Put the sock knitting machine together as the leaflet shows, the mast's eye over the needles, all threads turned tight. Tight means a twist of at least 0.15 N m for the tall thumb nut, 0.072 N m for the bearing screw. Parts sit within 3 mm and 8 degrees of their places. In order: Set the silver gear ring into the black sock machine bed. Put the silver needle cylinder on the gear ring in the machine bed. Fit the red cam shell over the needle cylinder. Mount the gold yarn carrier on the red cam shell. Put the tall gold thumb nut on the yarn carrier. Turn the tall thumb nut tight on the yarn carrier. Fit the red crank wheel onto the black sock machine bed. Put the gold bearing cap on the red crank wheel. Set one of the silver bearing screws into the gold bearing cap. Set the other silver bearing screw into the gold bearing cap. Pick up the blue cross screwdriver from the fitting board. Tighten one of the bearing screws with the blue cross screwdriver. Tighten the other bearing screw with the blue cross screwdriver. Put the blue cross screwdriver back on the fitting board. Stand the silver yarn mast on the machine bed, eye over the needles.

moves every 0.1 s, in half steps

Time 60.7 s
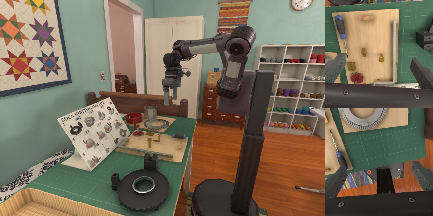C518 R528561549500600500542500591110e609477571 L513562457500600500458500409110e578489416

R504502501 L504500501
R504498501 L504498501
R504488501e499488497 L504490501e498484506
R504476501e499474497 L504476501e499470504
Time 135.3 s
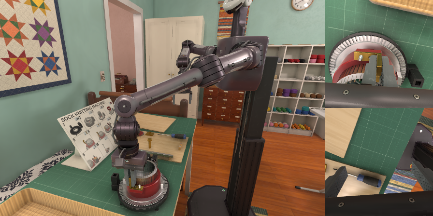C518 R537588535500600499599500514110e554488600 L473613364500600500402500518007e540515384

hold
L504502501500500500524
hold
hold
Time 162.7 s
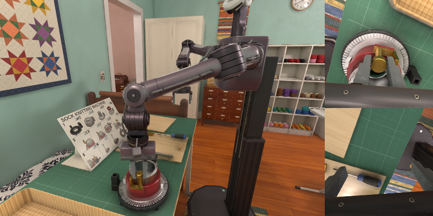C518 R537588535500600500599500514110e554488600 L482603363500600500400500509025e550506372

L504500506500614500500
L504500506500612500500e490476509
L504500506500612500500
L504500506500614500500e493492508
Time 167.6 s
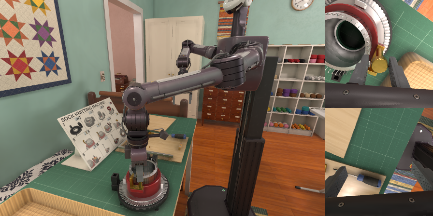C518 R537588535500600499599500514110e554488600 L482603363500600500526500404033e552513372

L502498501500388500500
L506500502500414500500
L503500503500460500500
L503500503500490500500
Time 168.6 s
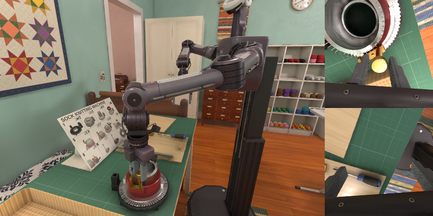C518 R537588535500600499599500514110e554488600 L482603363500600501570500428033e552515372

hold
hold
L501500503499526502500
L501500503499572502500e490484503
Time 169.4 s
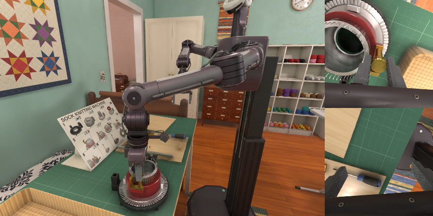C518 R537588535500600499599500514110e554488600 L482603363500600500487500401025e551512372

L502500505500614500500
L502500505500612500500
L502500505500612500500
L502500505500614500500e489482506
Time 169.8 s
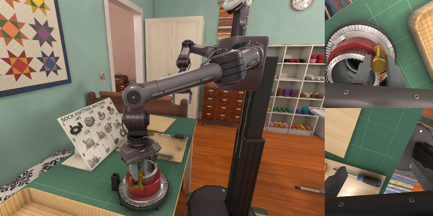C518 R537588535500600500599500514110e554488600 L482603363500600500416500446025e551510372

L502500505500614500500
L502500505500614500500
L504500506500614500500
L504500506500612500500
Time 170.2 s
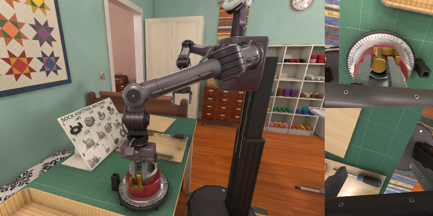C518 R537588535500600500599500514110e554488600 L482603363500600500405500530025e550507372

L504500506500612500500e493482508
L504500506500614500500
L504500506500614500500
L504502506500612500500
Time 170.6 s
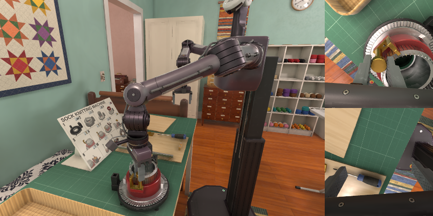C518 R537588535500600500599500514110e554488600 L481603363500600500461500592025e550503373

L505502504500612500500
L505502504500614500500e494498504
L505502504500614500500e497506503
L505502504500614500500
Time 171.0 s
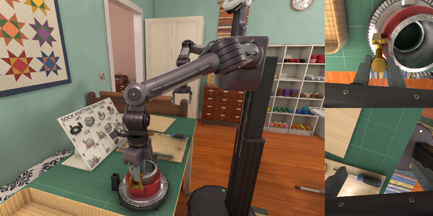C518 R537588535500600499599500514110e553488600 L482603363500600500546500589025e549503373

L505502504500612500500e494498504
L505502504500612500500
L505502504500588500500
L503502503500542500500
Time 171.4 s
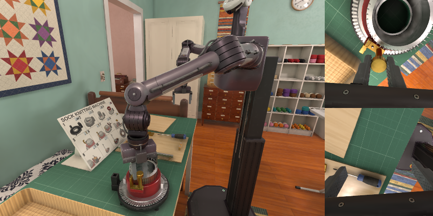C518 R537588535500600499599500514110e554488600 L482603363500600500595500530025e549501373

hold
hold
L503502503500500500510
L504502501500500500508
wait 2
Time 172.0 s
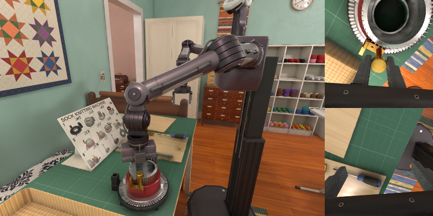C518 R537588535500600499599500514110e554488600 L482603363500600500597500525027e549501373

hold
hold
L503498503500490500500
L503498503500452500500
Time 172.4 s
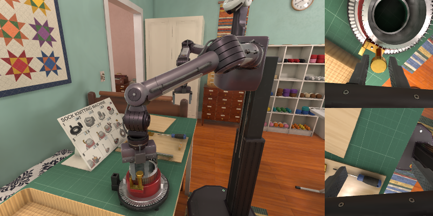C518 R537588535500600499599500514110e554488600 L482603363500600500596500529033e549501373

L504500501498410499500
L504502501500392500500
L503500503500390500500
L502500501500390500500
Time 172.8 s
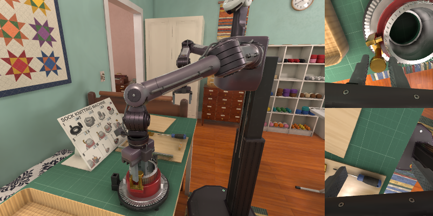C518 R537588535500600499599500514110e554488600 L482603363500600500550500587033e550505372

L502500501500390500500
L504500501500388500500
L503500503500388500500
L503500503498390499500
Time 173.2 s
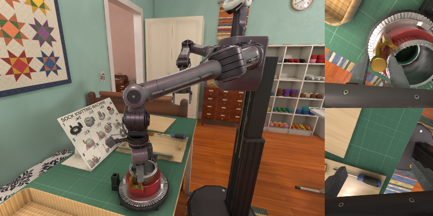C518 R537588535500600499599500514110e554488600 L482603363500600501467500594033e551508372

L503500503498390499500
L501500503500388500500
L504500501500388500500
L503500503500390500500
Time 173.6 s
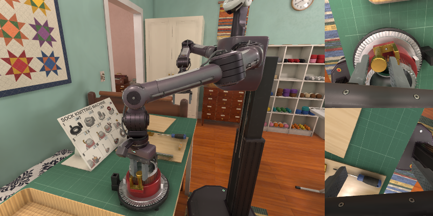C518 R537588535500600499599500514110e554488600 L482603363500600500407500537033e551511372

L503500503500390500500
L504500501500390500500e499504504
L504500501498388499500
L501500503498388499500
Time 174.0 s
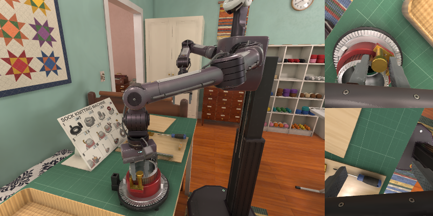C518 R537588535500600499599500514110e554488600 L482603363500600500411500454033e552513372

L503502503500390500500
L503500503500390500500
L504500501500390500500
L503500503500390500500
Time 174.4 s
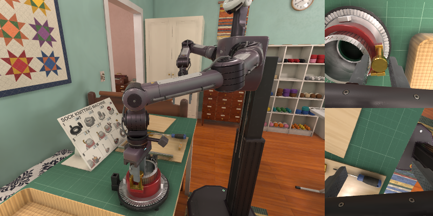C518 R537588535500600499599500514110e554488600 L482603363500600500476500403033e552516372

L503500503500388500500
L503500503500388500500e494500504
L504500501500396500500
L502498501500436500500
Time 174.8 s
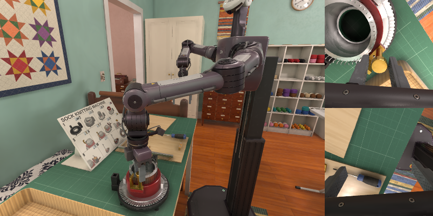C518 R537588535500600499599500514110e554488600 L482603363500600500556500417033e553518372

hold
hold
hold
L503500503499500502467
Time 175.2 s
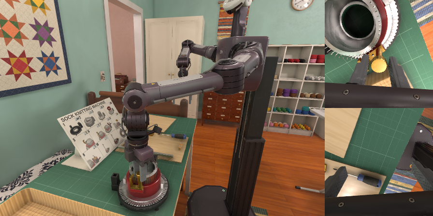C518 R537588535500600499599500514110e554488600 L482603363500600500563500422033e552518372

hold
hold
hold
hold
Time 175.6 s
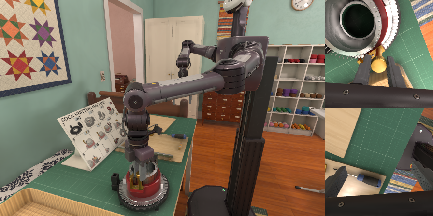C518 R537588535500600499599500514110e554488600 L482603363500600500563500423025e553518372

hold
L503502503500526500500
L503502503500570500500
L503502503500600500500
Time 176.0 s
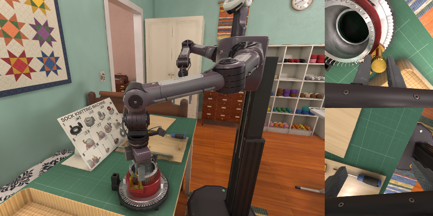C518 R537588535500600499599500514110e554488600 L482603363500600500533500406025e553517372

L503502503500610500500
L503502503500612500500
L503502503500612500500
L502502505500610500500
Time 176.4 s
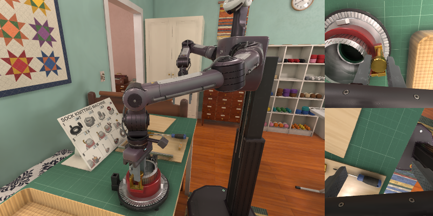C518 R537588535500600499599500514110e554488600 L482603363500600500450500413025e552516372

L502502505500610500500
L502502505500612500500e491482505
L502502505500612500500
L502502505500610500500
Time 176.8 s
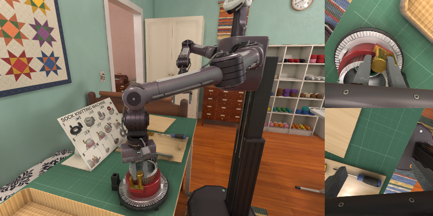C518 R537588535500600500599500514110e554488600 L482603363500600500402500480025e551513372

L502502505500610500500
L504502506500612500500
L504502506500612500500
L504502506500610500500
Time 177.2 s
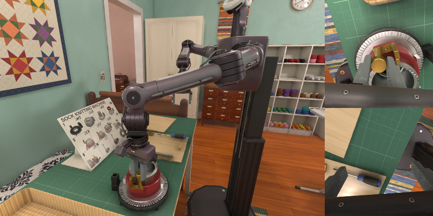C518 R537588535500600500599500514110e554488600 L482603363500600500421500561025e551511372

L504502506500610500500
L504502506500612500500
L505502504500612500500e491482505
L505502504502610501500
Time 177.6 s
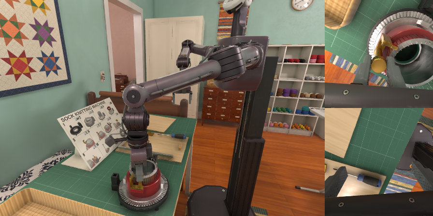C518 R537588535500600499599500514110e554488600 L481603363500600500494500600025e550508372

L505502504500610500500
L505502504500586500500
L505502504500540500500
L505502504500510500500
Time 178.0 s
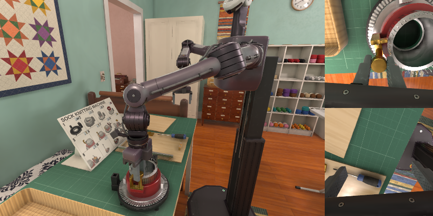C518 R537588535500600499599500514110e554488600 L481603363500600500542500591025e550506372

hold
hold
hold
L505502504500514500500
L505502504500528500500
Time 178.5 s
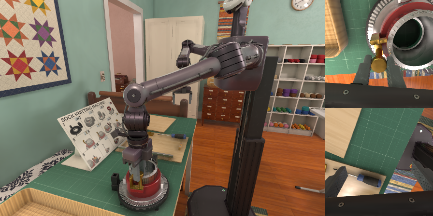C518 R537588535500600499599500514110e554488600 L481603363500600500546500589025e550506372

L505502504500532500500
L505502504500534500500
L505502504500534500500
L505502504501534498500
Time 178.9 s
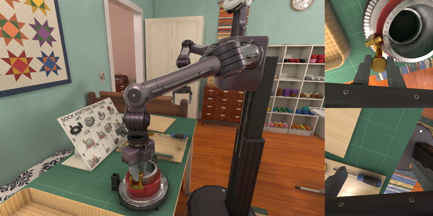C518 R537588535500600499599500514110e553488600 L482604363500600500567500574024e550505372

L505502504501534498500
L505502504500532500500
L503502503500522500500
hold
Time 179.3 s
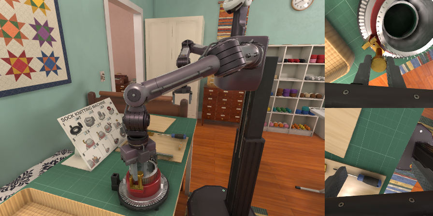C518 R537588535500600499599500514110e553488600 L482604363500600500581500558024e549504373

hold
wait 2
L501502503500502500500
L499502502500504500500
hold
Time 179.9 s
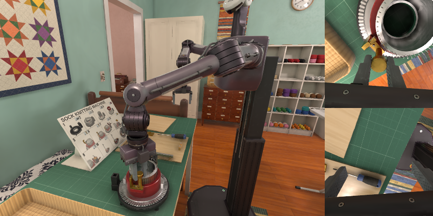C518 R537588535500600499599500514110e553488600 L481604363500600500582500557024e549504373

hold
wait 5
L500502500
L498502499500502500500
hold
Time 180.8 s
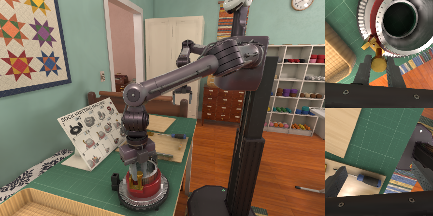C518 R537588535500600499599500514110e553488600 L481604363500600500584500555024e549504374

hold
L500502500
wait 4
L502500501500500500500
hold
hold
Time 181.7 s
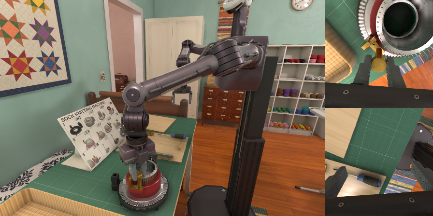C518 R537588535500600499599500514110e553488600 L481604363500600500584500555024e549504373

hold
hold
L504500501
hold
hold
L504500501500500500512
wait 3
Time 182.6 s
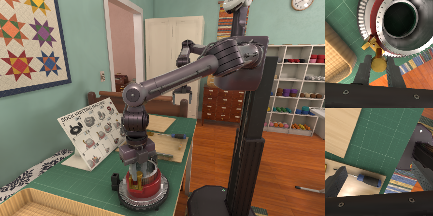C518 R537588535500600499599500514110e553488600 L481604363500600500584500555031e549504373

hold
hold
L501496503
L501480503500498500500
